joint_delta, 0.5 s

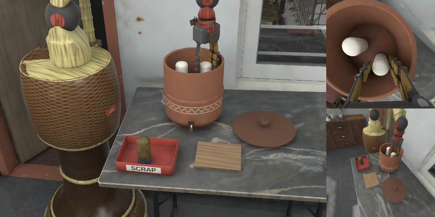R joints -23 11 32 95 0 41 50, 521 213 219, 0 0 -100, 45 89 0, 57. Torso joints 266. Camera 1055 -973 890, -44 71 -55, 86 50 -4

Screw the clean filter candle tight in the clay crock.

R501500501499501500018460
